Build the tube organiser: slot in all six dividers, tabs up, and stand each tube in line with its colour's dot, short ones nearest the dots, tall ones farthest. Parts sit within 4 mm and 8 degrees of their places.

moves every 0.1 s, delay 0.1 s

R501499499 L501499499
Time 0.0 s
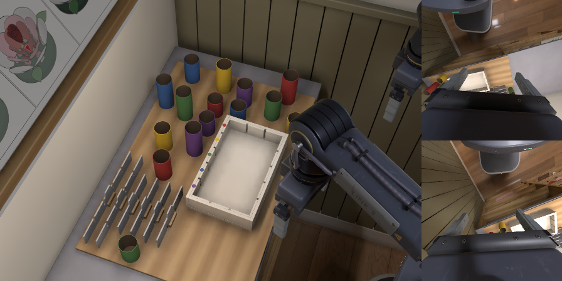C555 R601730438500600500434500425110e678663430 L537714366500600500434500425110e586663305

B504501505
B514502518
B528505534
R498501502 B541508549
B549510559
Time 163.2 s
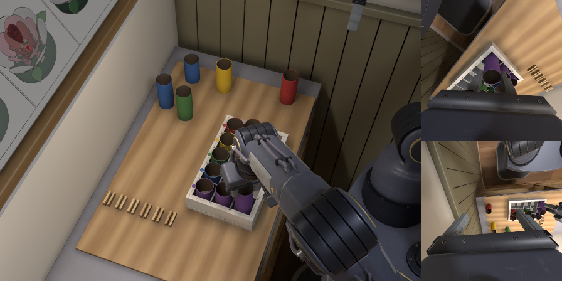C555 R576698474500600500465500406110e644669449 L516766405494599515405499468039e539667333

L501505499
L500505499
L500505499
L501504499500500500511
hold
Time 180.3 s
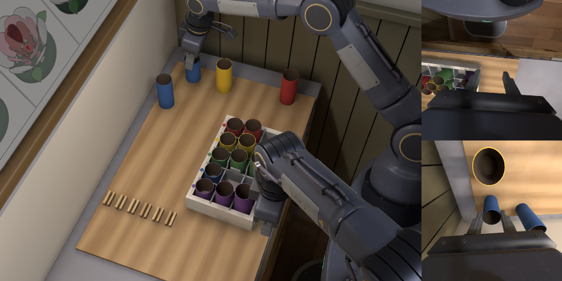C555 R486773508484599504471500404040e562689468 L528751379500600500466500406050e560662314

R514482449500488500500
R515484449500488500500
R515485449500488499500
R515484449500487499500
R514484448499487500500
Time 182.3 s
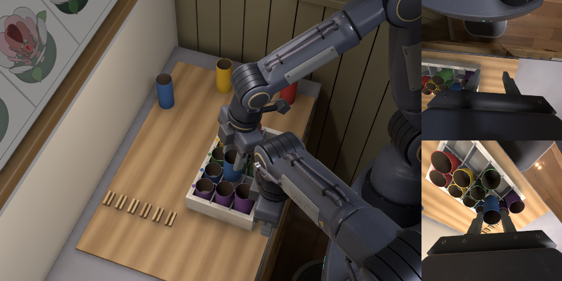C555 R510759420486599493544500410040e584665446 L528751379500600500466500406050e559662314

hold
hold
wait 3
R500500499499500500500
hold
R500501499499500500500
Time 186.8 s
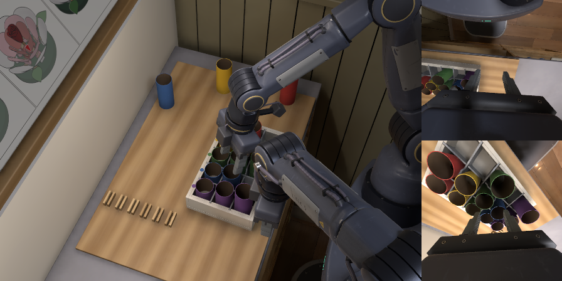C555 R509768433489599493544498410053e581668450 L528751379500600500466500406050e560662314

R499497550502500498500
R499497551502500498500
R499497552502500498500
R499497551501500497500
R499497552502500497500
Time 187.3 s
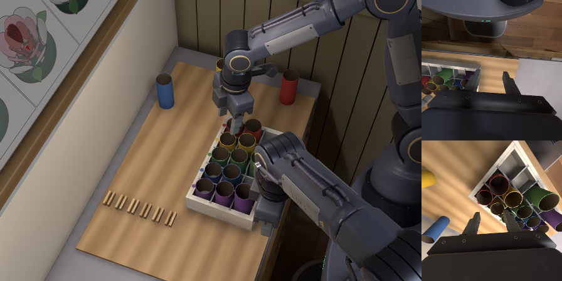C555 R508766458493600495544499410053e582670458 L528751379500600500466500406050e560662314

R499498551502500498500
R499497552502500498500
R498497552502500498500
R498497551502500498500
R499497550502500498500
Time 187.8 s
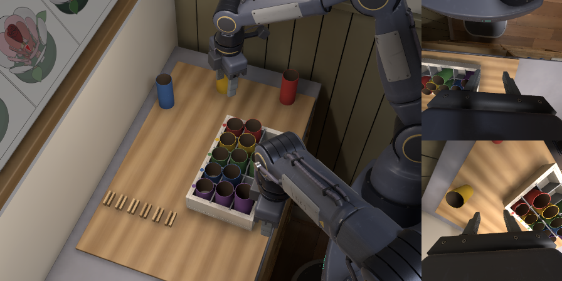C555 R507765489497600498544499410053e578676465 L528751379500600500466500406050e560662314

R500497544502500498500
R500498536502500498500
R499501522
R500503512
R500502504
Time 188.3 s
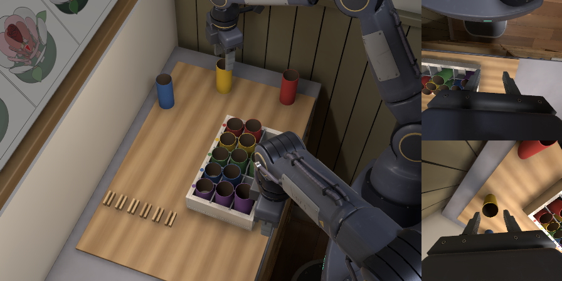C555 R507765503500600499544500410053e574681470 L528751379500600500466500406050e560662314

hold
hold
R501499499
R501500499
R501508500
R501516500
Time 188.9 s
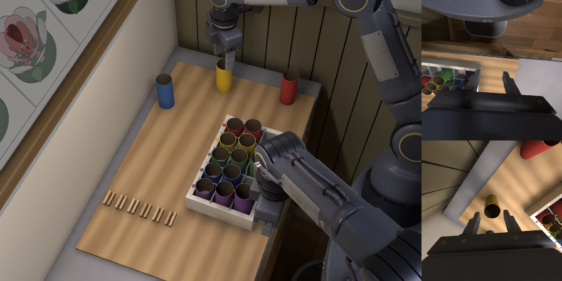C555 R506767503500600500544500410053e573682471 L528751379500600500466500406050e560662314

R501516499
R500511499
hold
R501501499
R501499499500500500483
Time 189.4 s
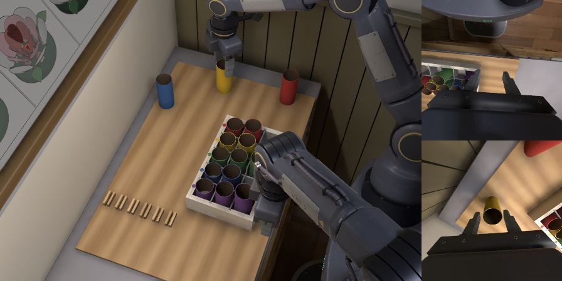C555 R506773503500600500544500410053e572684471 L528751379500600500466500406050e560662314

hold
hold
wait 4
R501499499500500500493
R501499499500500500504
hold
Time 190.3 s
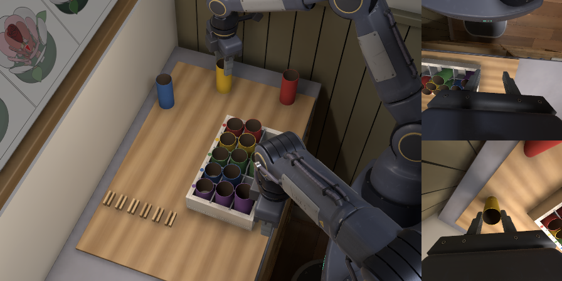C555 R506772503500600500544500410039e572684471 L528751379500600500466500406050e560662314

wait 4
R501488500
R501475498
R504464489
R508460479
R513466467
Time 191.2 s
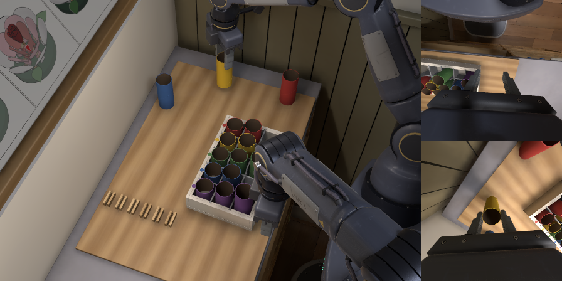C555 R507761500500600500544500410039e577678468 L528751379500600500466500406050e560662314

R516476458
R518483452
R519487450
R519488450
R519488450
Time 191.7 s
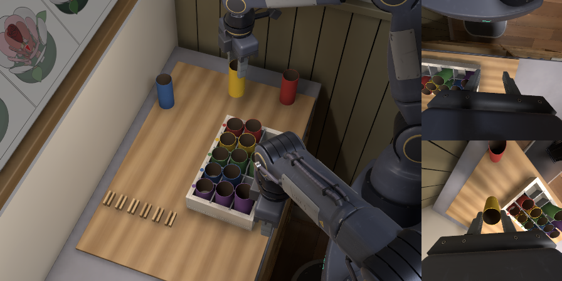C555 R517750474499600500544500410039e591668459 L528751379500600500466500406050e559662314

R518488450
R518488450
R519490451
R519493451
R516503458
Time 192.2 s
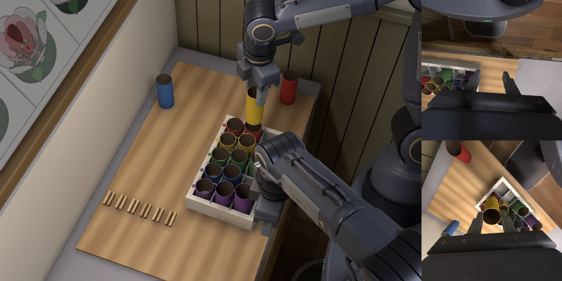C555 R527745448499600500544500410039e602664454 L528751379500600500466500406050e559662314

R513514466
R508525479
R504530490
R502525497
R501515500
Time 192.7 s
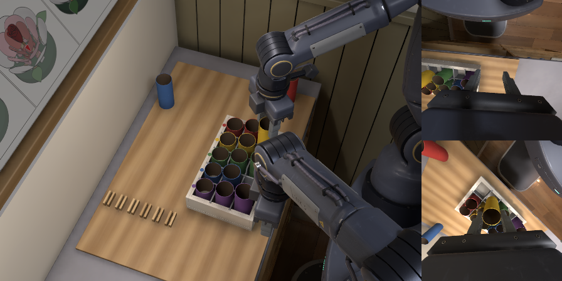C555 R530756438500600500544500410039e599664453 L528751379500600500466500406050e559662314

R501506500
hold
hold
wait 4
R500500500
R500501500
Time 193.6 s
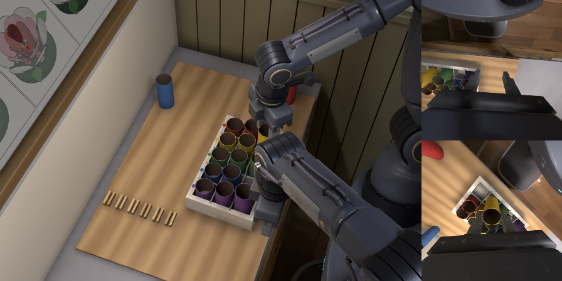C555 R530758438500600500544500410039e598664453 L528751379500600500466500406050e559662314

R500503499501500500500
R501504499
R501505500
R501505500
R501505500
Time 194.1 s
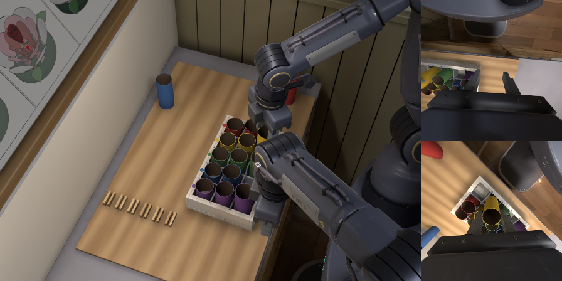C555 R530761438500600500544500410039e597664453 L528751379500600500466500406050e559662314

R501505500
R501505500
R501505499
R501506499
R501505500
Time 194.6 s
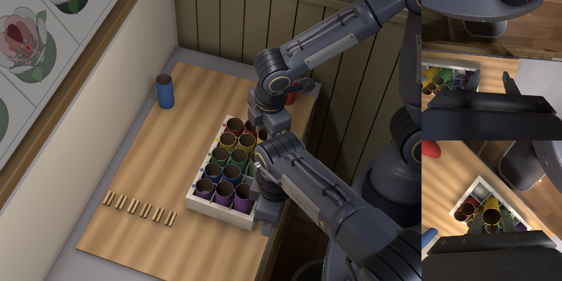C555 R530764438500600500544500410039e595664453 L528751379500600500466500406050e559662314

R501505500
R500505500
R501505500
R501505499
R501505499
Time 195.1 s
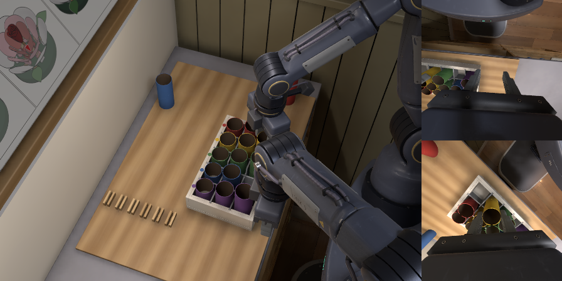C555 R530767438500600500544500410039e593665453 L528751379500600500466500406050e559662314

R501505499
R501505500
R501504500500500500510
hold
hold
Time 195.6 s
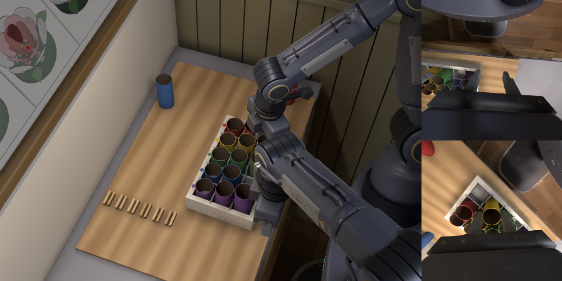C555 R530770438500600500544500410045e592665453 L528751379500600500466500406050e559662314

hold
hold
hold
R500489499 L509499497
R499480500500500501504 L517499493
R495482505499501501500 L523499491
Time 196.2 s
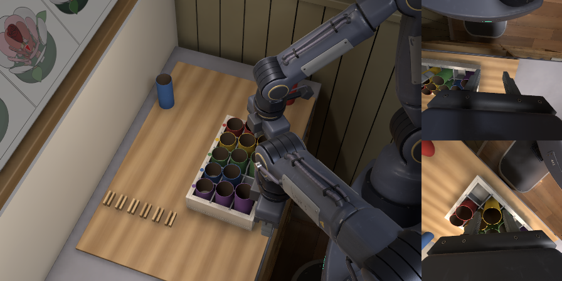C555 R529766438500600500544500410049e594665453 L530751378500600500465500406050e561662312

R487490512499502502500 L524500491
R475496521499503503500 L519500492
R466500528498504504500 L513499494
R462502532498505504500
R461501533498505505500
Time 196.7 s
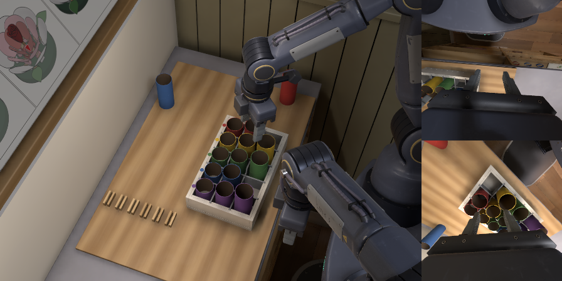C555 R517763448495600498539500408053e587667456 L539751374500600500466500406050e565663306

R461501532498504505500e476511505 L501500500
R460501533499505506500e474513506
R460501533499505506500
R461501533499505505500
R461501532499505505500
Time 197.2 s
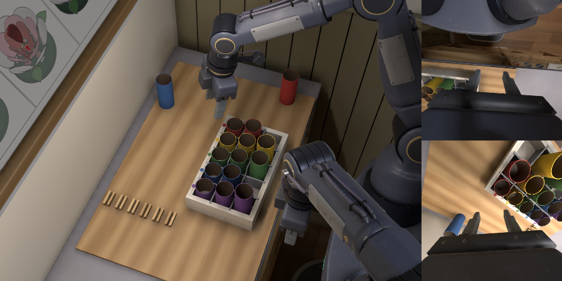C555 R493764468485599495530500405053e573675460 L539751374500600500466500406050e565663306

R461501531499505506500
R460500533499505506500
R462500532499504505500
R466501528499504505500
R473501523499504505500
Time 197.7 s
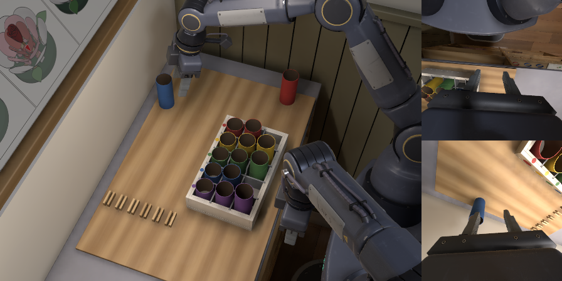C555 R473765485476597494522499402053e560689466 L539751374500600500466500406050e565663306

R481499516
R489499509500501502500
R495499503
hold
hold
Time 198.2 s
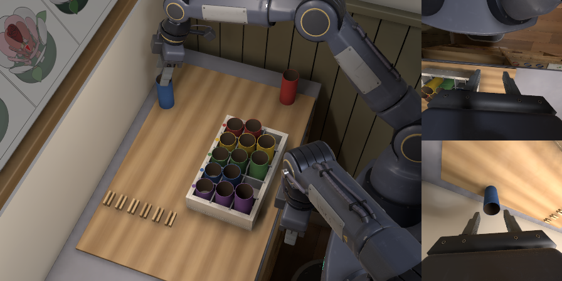C555 R467765490473596494520500402053e555695467 L539751374500600500465500406050e565663306

hold
R500508499
R500516499
R500518500
R501511500
R501505499
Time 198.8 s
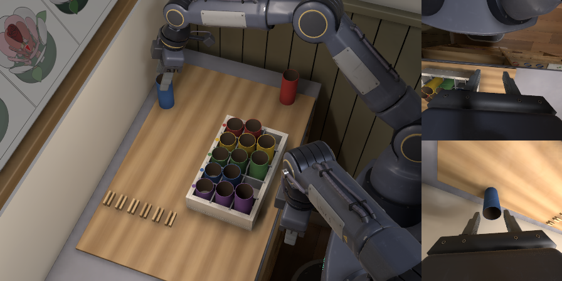C555 R466772490473596494520500402053e554697468 L539751374500600500466500406050e565663306

hold
hold
R501499500500501500482
hold
hold
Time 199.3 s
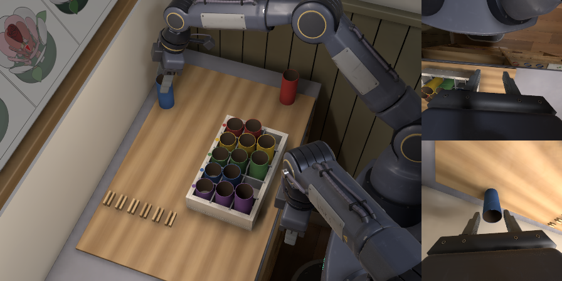C555 R466772490473596495519500402053e554697468 L539751374500600500466500406050e565663306

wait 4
R501499499500500500493
R501499499500500500504
hold
hold
hold
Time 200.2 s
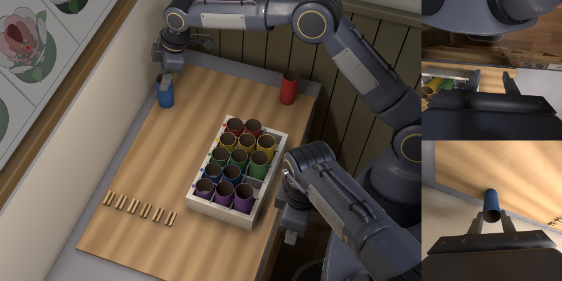C555 R466772490473596495519500402039e554697468 L539751374500600500466500406050e565663306

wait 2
R505490495500499500500
R510481488
R518478475500497501500
R526481464500496500500
R530482458500496500500
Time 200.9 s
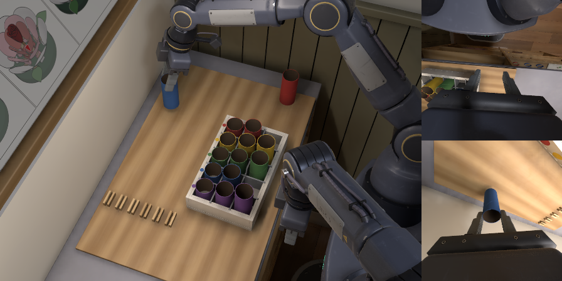C555 R473765481473596494522500403039e562686465 L539751374500600500466500406050e565663306

R531483457500496500500
R531483458500495499500
R531483458500495499500
R531483458500496499500
R532483457500496500500
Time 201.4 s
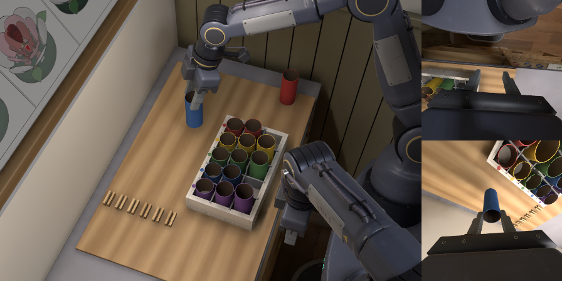C555 R491755455473596492531501405039e579672458 L539751374500600500466500406050e565663307

R532483457499496500500
R531483458499495499500
R530483458500495499500
R531483458500496500500
R532483458500496500500
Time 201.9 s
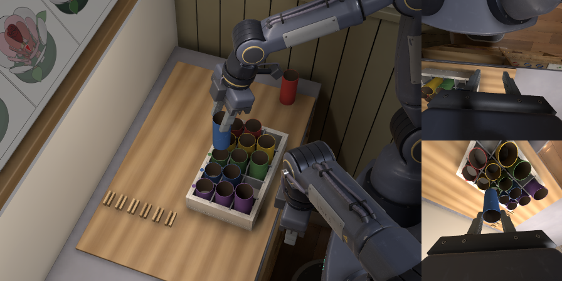C555 R508746433474596490538500407039e595664452 L539751374500600500466500406050e565663307

R531484458500496499500
R528487462500496499500
R524493467499496500500
R517507478
R509521488
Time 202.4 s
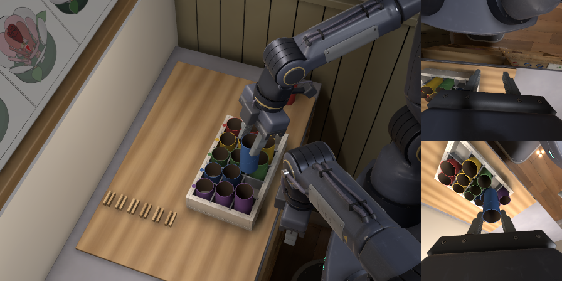C555 R520744416475596488543500410039e604662450 L539751374500600500466500406050e565663307

R503532496500499500500
R501535499
R501526500500500500500
R502516500
R501506500
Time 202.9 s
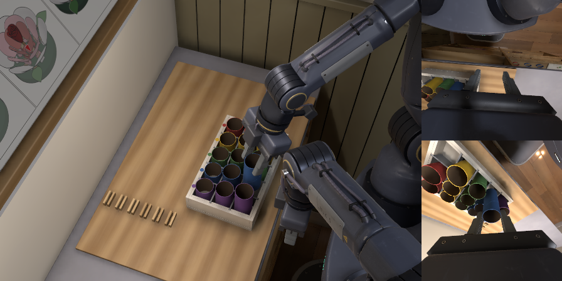C555 R520757416475596488544500410039e598663450 L539751374500600500466500406050e565663307

hold
R501499500
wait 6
R499499499
R499501499499500500500
R500503499
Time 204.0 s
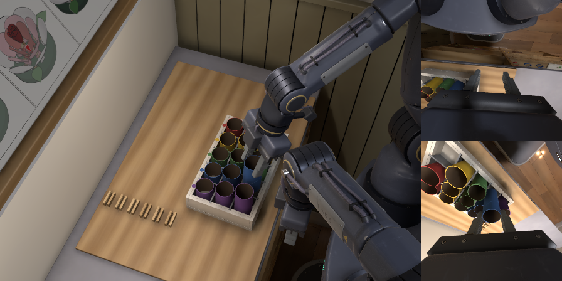C555 R520758415475596487544499410039e597663450 L539751374500600500466500406050e565663307

R501504499
R501505500
R501506500
R501505500
R501504500
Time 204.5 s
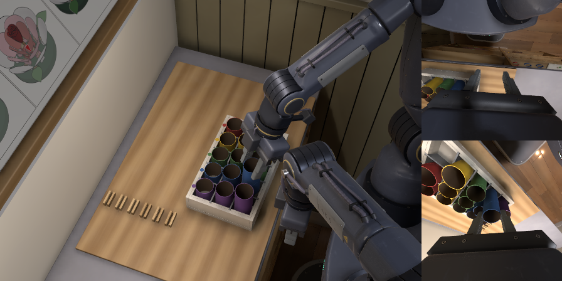C555 R520761415475596487544499410039e595663450 L539751374500600500466500406050e565663307

R501505500
R501505500
R501505500
R501505499
R501506499
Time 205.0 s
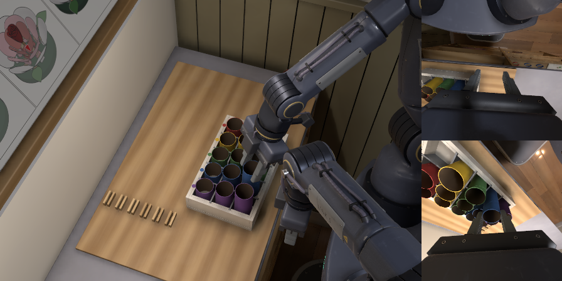C555 R519764415475596487544499410039e593664449 L539751374500600500466500406050e565663307

R501505500
R501505500
R501505500
R501505500
R501505500
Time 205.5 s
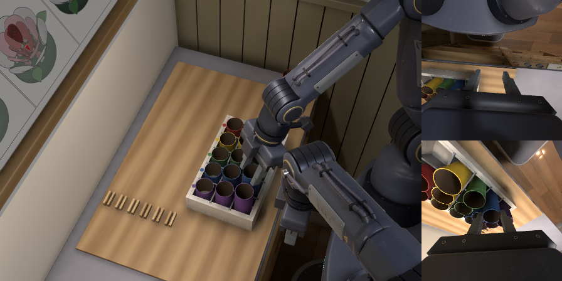C555 R519767415475596487544499410039e591664449 L539751374500600500466500406050e565663307

R501505500
R501504500500500500511
hold
hold
hold
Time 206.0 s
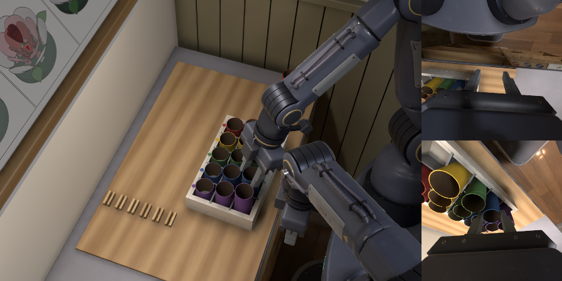C555 R519769415475596487544499410050e590664449 L539751374500600500466500406050e565663307

hold
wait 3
R501489499
R502480501500500500503
R504481508501501500500
R507489517501503498500
